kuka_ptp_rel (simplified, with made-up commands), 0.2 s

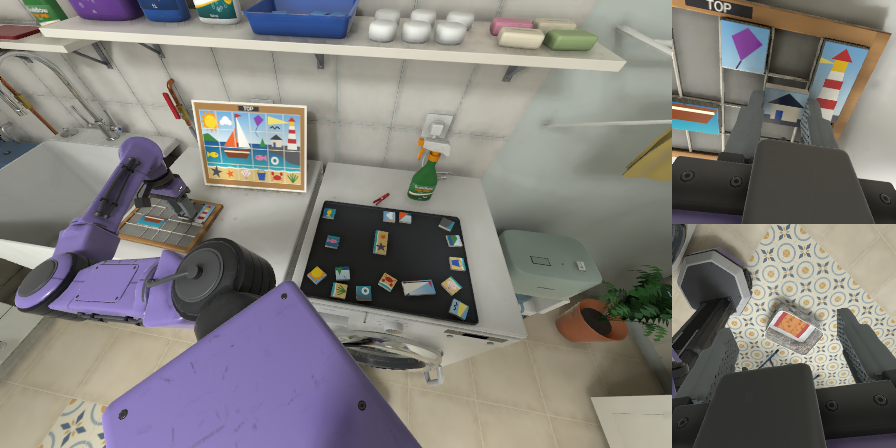R joints 151 -6 -92 82 77 -130 -37, 258 -561 464, 0 0 -100, 0 -100 0, 94. L joints 108 143 82 88 -67 -114 21, 41 733 47, 0 0 -100, 61 -79 0, 37. Torso joints 750. Base. Head 50 52. Camera 98 58 608, 39 47 -79, 77 -64 0

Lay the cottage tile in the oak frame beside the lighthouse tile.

L: PTP_REL {A1 0.32, A2 0.22, A3 -0.44, A4 0.00, A5 -0.49, A6 0.41, A7 -0.33}
L: GRIP(26.6)
